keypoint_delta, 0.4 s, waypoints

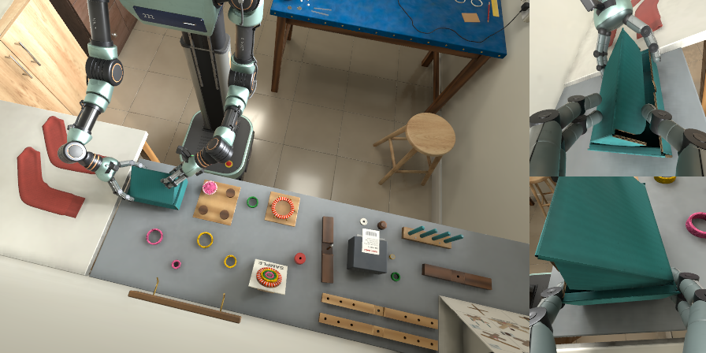R -455 1092 417, 65 74 -15, -23 0 -97, 114, tips 0 -65 147, 12 66 147, -12 67 147. L -313 1032 412, -82 52 -23, 12 56 82, 46, tips 0 37 145, 12 -27 146, -12 -26 146. Base. Camera 1131, 3 92 38, 100 -3 0

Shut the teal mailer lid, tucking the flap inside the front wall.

R501500500496500487505500515t500524503i500475503m500471503 L498511499500493497502520528t500492500i500506500m500506499 B500500500
